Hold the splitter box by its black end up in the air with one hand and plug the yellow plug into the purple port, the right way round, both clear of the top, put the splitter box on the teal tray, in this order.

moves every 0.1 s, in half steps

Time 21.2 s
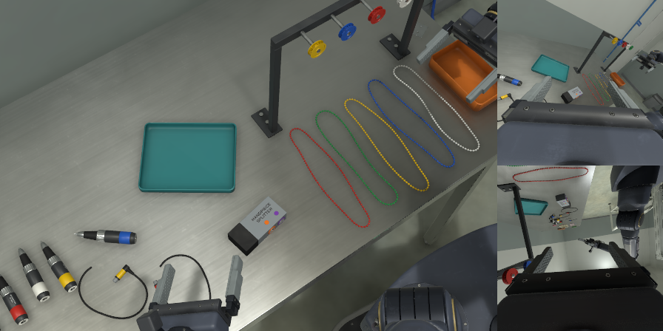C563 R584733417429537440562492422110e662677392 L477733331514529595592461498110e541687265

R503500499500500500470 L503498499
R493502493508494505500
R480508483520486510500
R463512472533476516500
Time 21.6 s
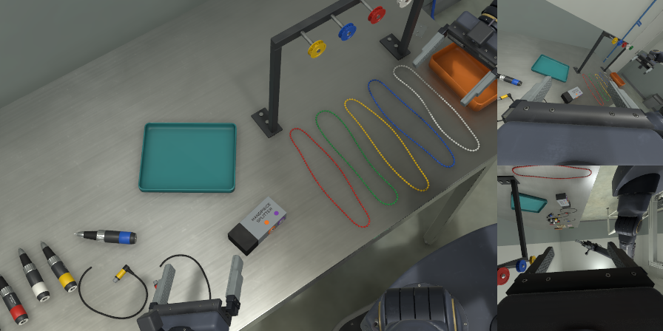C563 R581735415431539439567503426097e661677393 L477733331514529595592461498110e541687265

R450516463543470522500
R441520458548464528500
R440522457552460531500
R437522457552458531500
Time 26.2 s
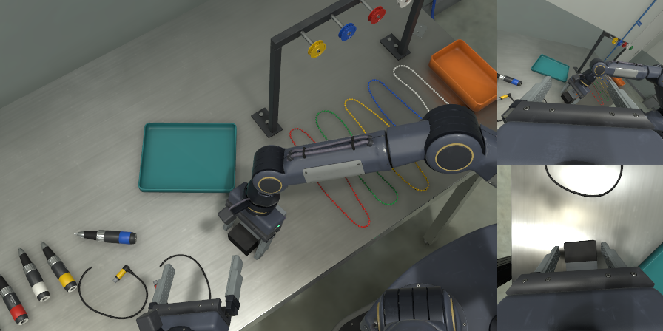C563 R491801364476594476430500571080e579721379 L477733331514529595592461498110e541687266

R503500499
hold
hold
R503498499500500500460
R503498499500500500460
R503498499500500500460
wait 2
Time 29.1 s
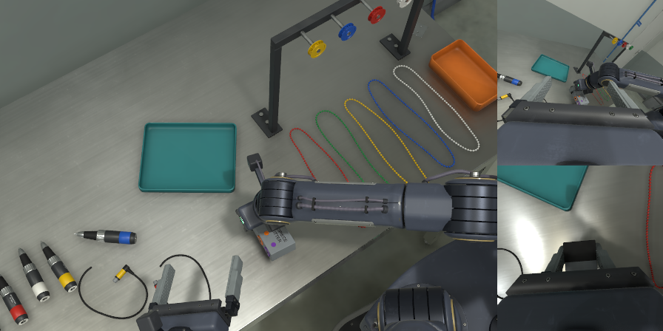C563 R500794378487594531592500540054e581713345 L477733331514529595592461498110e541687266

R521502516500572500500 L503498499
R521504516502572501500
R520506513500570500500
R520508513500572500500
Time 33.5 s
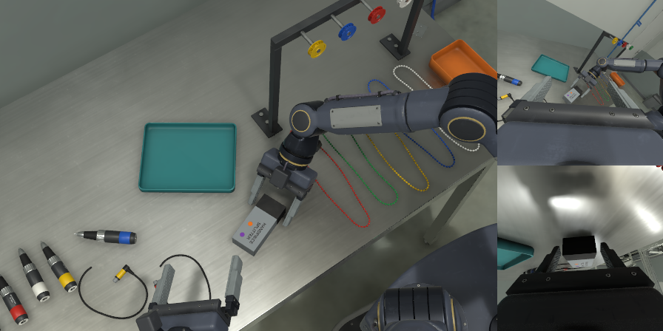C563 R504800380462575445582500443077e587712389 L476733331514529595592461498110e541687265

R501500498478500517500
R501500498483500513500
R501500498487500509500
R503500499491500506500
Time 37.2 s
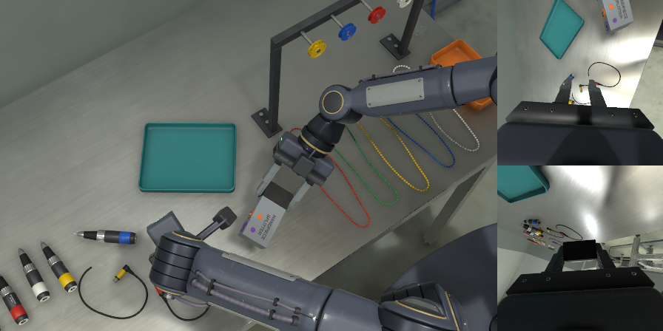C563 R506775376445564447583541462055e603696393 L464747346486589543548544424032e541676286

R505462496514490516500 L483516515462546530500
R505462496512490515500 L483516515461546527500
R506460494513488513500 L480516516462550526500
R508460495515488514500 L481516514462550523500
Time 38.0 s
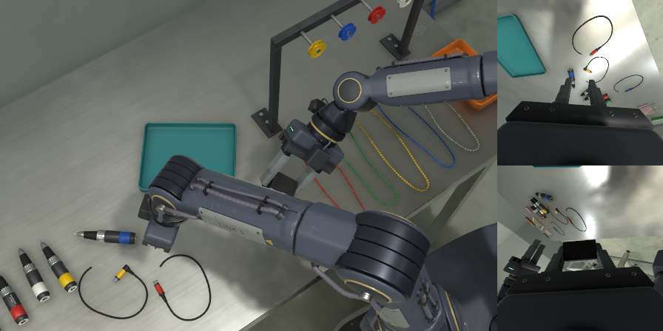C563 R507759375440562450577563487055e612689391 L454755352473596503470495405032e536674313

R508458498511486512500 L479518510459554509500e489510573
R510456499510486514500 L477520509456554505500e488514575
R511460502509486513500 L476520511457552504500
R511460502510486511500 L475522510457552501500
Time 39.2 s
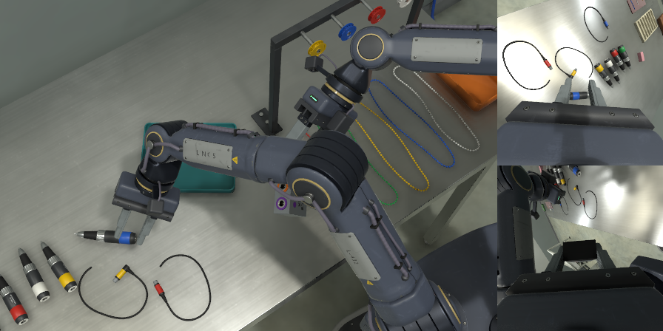C563 R513734377443558442557579523055e621684393 L436774356457577453410464523032e523690349

R513460506502484511500 L479540484452546479500
R513462506502484508500 L483538482456542479500
R511466505502486508500 L486536481461536480500
R508474505500490507500 L489534484469528482500
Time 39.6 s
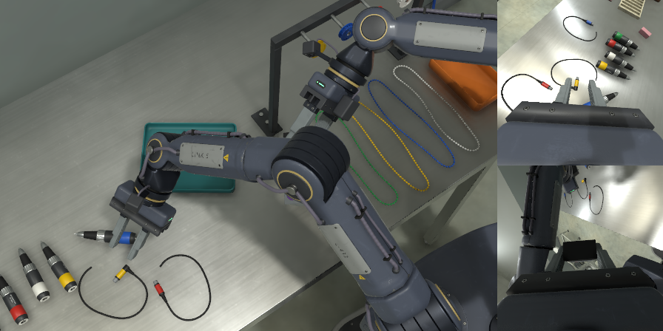C563 R515727379446556437549582530055e622685395 L432782352454568443418491556032e519698356

R508480503500492504500 L491532485478518486500
R506486502500494504500 L494526487487510491500
R504492500 L498518492
R504494500 L501508498498502499500
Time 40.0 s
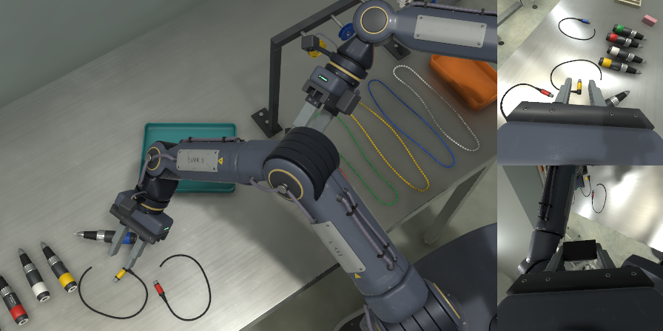C563 R515725379447554435546583532055e622685396 L431788350454565440421500562032e516703358

hold
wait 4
L504496498
L506494499
hold
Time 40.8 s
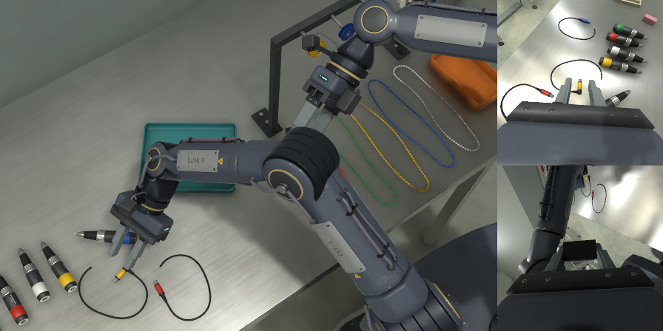C563 R515725379447554435546583532055e622685396 L431788350454565440422501562032e516703358

hold
hold
L499518494
L494538491501500503500
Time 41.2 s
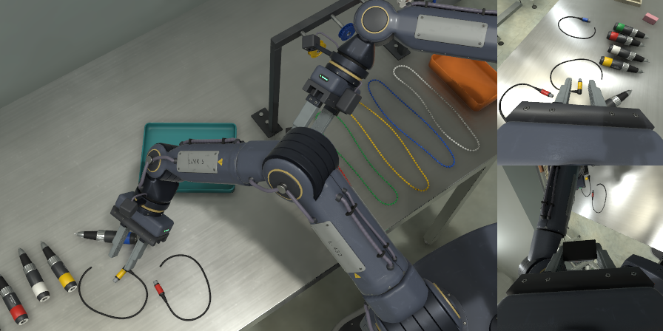C563 R516725379447554435546583532055e622685396 L430790350453565440422500562032e515703359

L492546490
L494540491
L496534491
R504484490493498503490 L498526492
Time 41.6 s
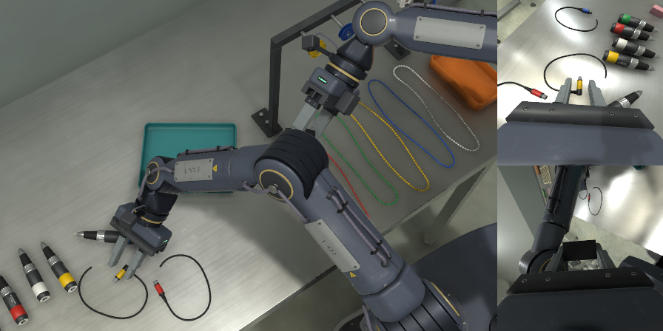C563 R515727381447557437547581534055e622685395 L428799348453565441421500562032e512709361

R504478490493498503490 L499518494500500500500
R503474488491498504490 L500510496
L502506497
hold
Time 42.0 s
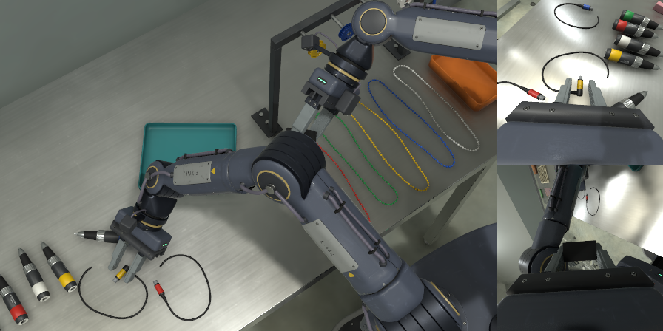C563 R516727381448559438548580536055e621685395 L428801347453565441421499562032e511711361

hold
hold
hold
hold
L503500499500500500468
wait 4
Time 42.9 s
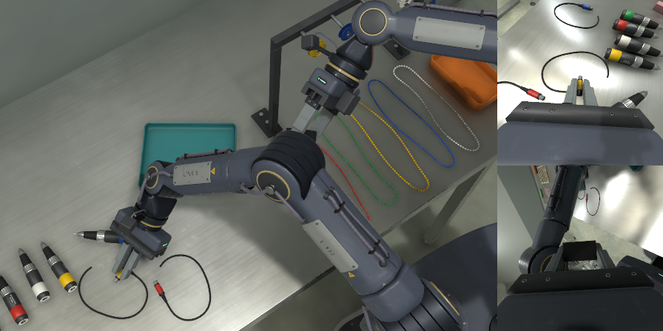C563 R516727381448559438548580536055e621685395 L428801347453565441421499562011e511711361

hold
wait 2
R500474488488498507500 L504488500
R502472489489496510500 L504466500
R505472492491496511500 L504438500503502499500
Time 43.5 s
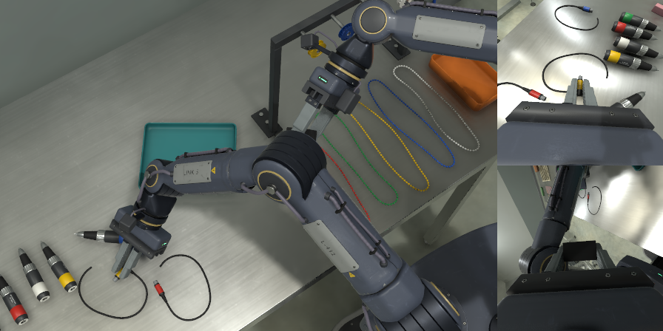C563 R516726380449557436546581536055e622685395 L428798347453565441421499562011e512709360

R507478497497496512500 L504412500508504498500
R512486503504494512500 L506392502515506495500
R514486504506492513500 L508380503523512493500
R514486504506490513500e506498502 L507372504529518492500
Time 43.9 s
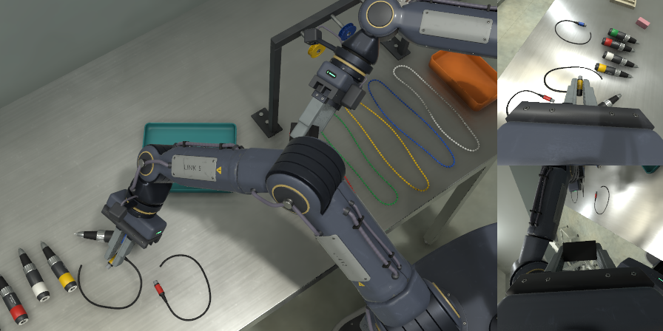C563 R517722380446553434537585538055e624685397 L429777348452572451425495566011e517693347

R514488504508490514500 L508370505533524490500
R512488503508490514500 L515370507535528487500
R512488503508490514500 L523370508535532487500
R511488505508490514500 L540374509533536485500
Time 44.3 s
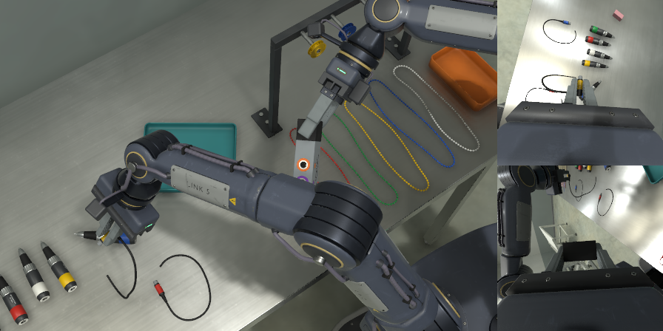C563 R519721381446552433526585545055e626684397 L431753349452584476436485575011e525680323

R511490505508490514500 L557380508531538484500
R512490503506490513500 L577392506530540483500
R513488501506492513500 L596408506527540484500
R512488503508492514500 L612424507528542482500
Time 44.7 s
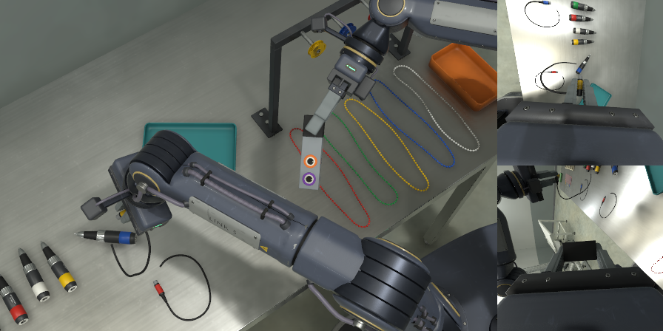C563 R521718382446550432513585552055e628684398 L447727351461591512460471587011e536675302

R512490503508490514500 L626440507527542479500
R512492503509490513500 L634454505526542478500
R512492503506490513500 L639468505525542476500
R511490502506490513500 L642480505526542474500
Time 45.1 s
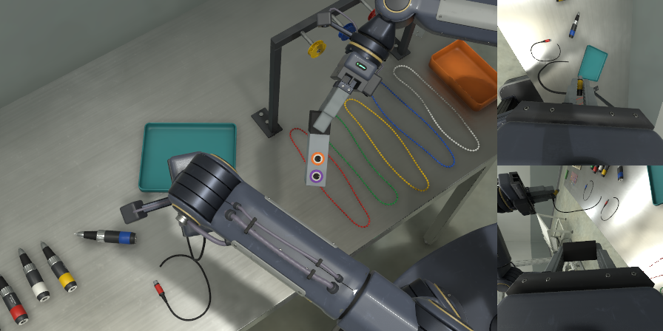C563 R523717383446549431501582557055e630684399 L474716352482590539482458589011e547676284

R511490502508490514500 L644486504527542472500
R512490500508492514500 L640490504525538471500
R512492503506492513500 L639492505525534468500
R511492505506490513500 L639494508526532467500
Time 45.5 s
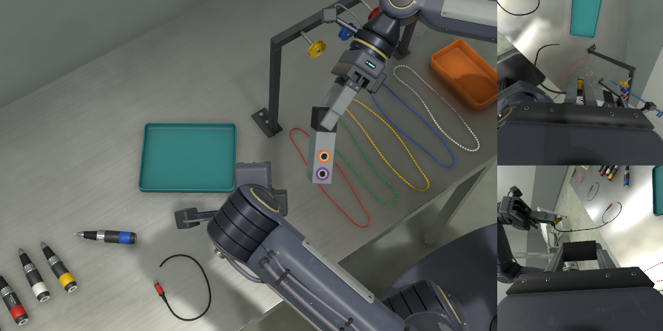C563 R525716384446547430489578561055e631684400 L503713353513581558497442581011e554682269

R511490502508490514500 L632496508527530465500
R512490500509492513500 L626500511523524467500
R512492500505492510500 L612506514518518471500
R511494502504494509500 L580516523511510479500
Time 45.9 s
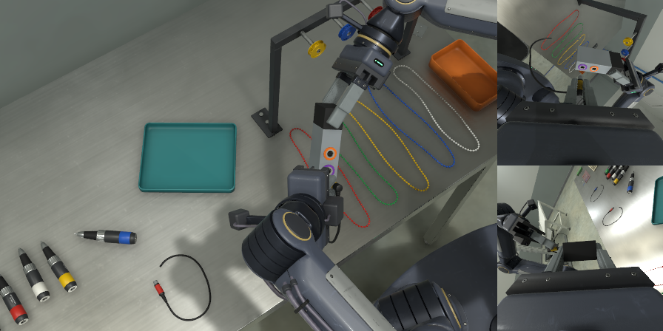C563 R526714384446546430479574564055e633684401 L526713355538566565497430572011e556689259

R508494503503496507500 L538526529505506489500
R507492500502498504500 L513526527502502494500
L504518519
R506496499 L502508508
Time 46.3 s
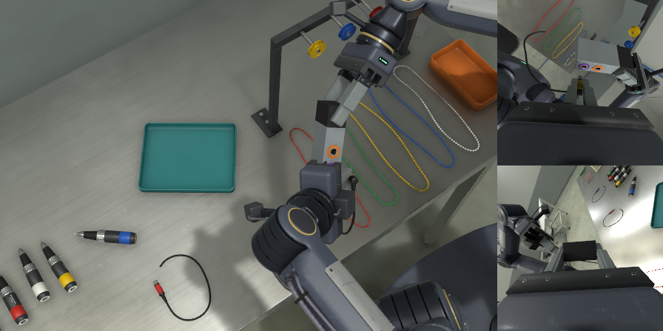C563 R528713385446546429474571565055e634684401 L534718361545559567494428569011e554688260

L503502502
L503500499
hold
R503498499
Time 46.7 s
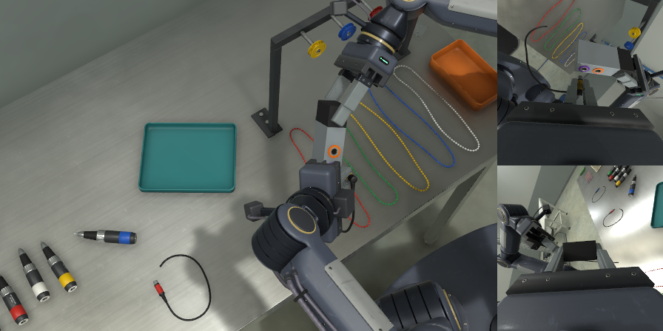C563 R528713385446546429474571565055e634684401 L534718362545559567494428569011e554688260

hold
hold
hold
hold
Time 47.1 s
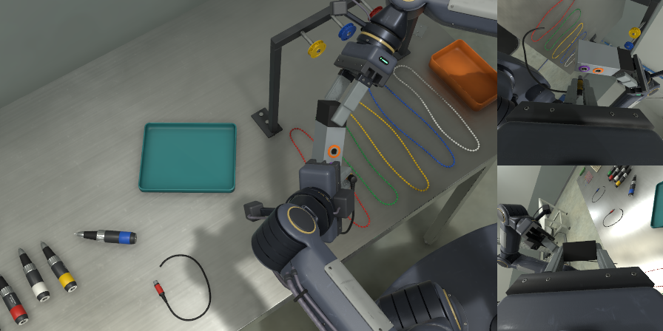C563 R528713385446546429474571565055e634684402 L534718362545559567494428569011e554688260

hold
hold
hold
hold
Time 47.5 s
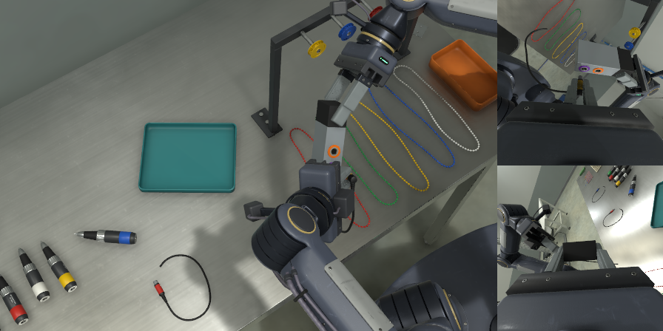C563 R528713385446546429474571565055e634684402 L534718362545560566494428569011e554688260

hold
hold
hold
hold
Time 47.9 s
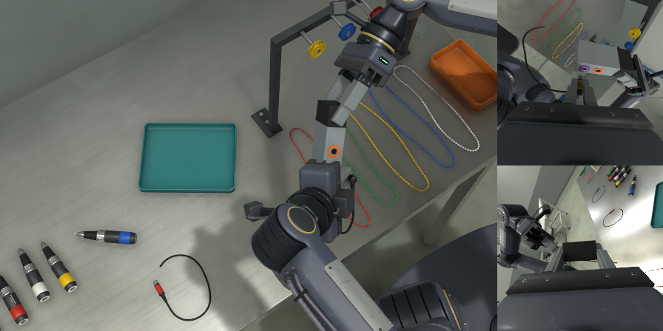C563 R528713385446546429474571565055e634684402 L534718362545560566494428569011e554688260

hold
hold
hold
hold
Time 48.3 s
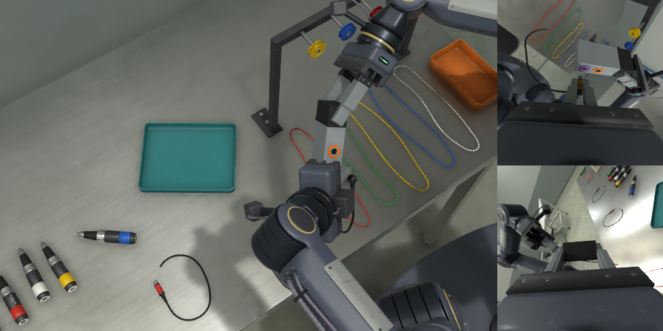C563 R528713385446546429474571565055e634684402 L534718362545560566494428569011e554688260

hold
hold
hold
hold
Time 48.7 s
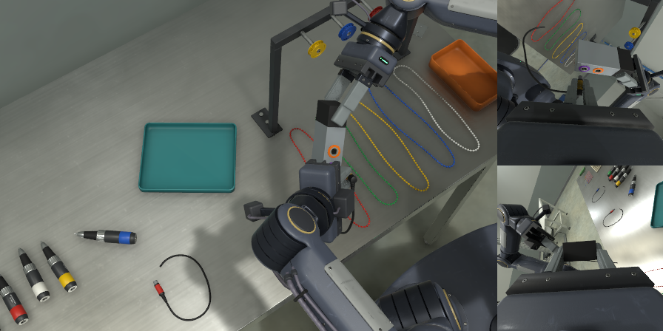C563 R528713385446546429474571565055e634684402 L534718362545560566494428569011e554688260

hold
hold
hold
hold
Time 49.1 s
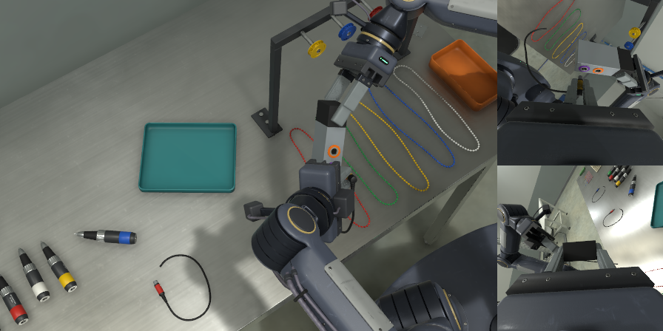C563 R528713385446546429474571565055e634684402 L534718362545560566494428569011e554688260

hold
hold
R501496498501496498500 L493496500497504505500
R498496496503494495500 L483494501495506508500
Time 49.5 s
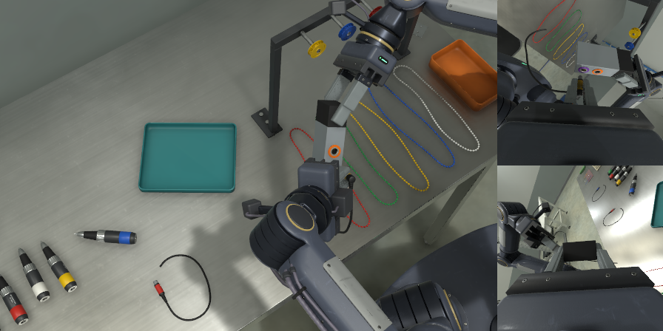C563 R528713385448547428474571565055e633685402 L532718362545562565497429570011e553687261

R497496498504494493500 L482494503496506507500
R499496497503496495500 L487494501498504506500
R501496498 L494496501
R502496497500498500500 L499498502499502502500
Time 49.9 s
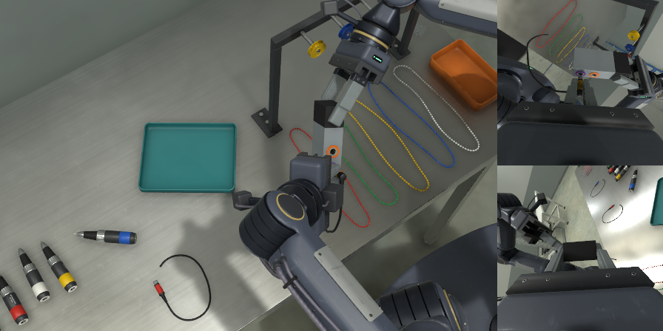C563 R527713384451550428475571566055e629685401 L529717362544564563501430571011e551686264

R503496499500498500500 L502500501
hold
hold
hold
hold
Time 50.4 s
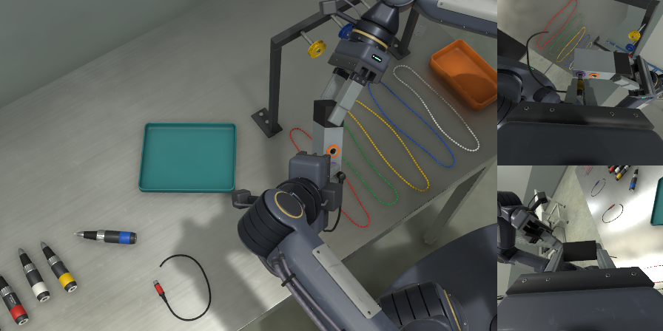C563 R527713384452550428474570566055e629686401 L529717363545564562501430571011e551685264

hold
L504500500500498500500
L503500502
R504496498 L503500502
R504496498498500499500 L501502503
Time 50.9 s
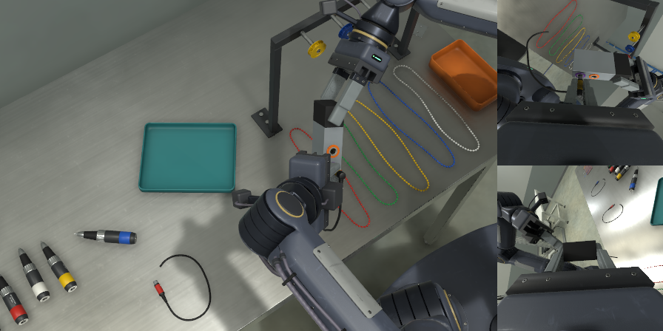C563 R527713385452550428474570566055e629686401 L529718363544564563500430572011e551685265

R503496495496498500500 L501504503
R504496493493498500500 L502504504
R505494492491498499500 L502504504501498503500
R506492490488498500500 L502504504
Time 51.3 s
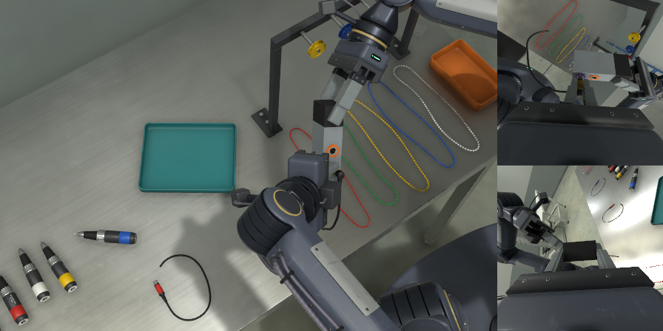C563 R526713385452550428475571566055e629686402 L529718364544564562501430571011e550685265

R506490487487496499500 L501506506
R505490484486496500500 L500508507
R506488483484494499500 L499508509
R507486481482494498500 L501508510
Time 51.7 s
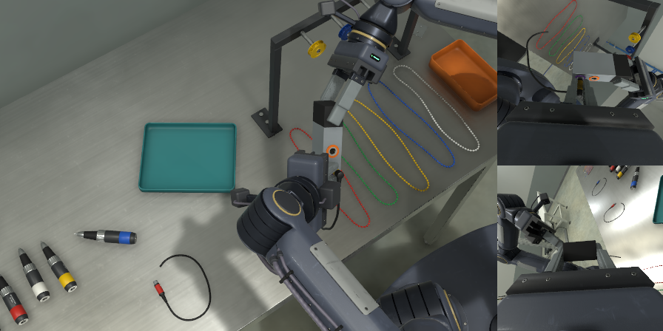C563 R527713385453548426475573563055e628687402 L529719364545564562501430571011e550685265

R507488481482494498500 L501508510
R507486478481494500500 L501510510501496503500
hold
hold
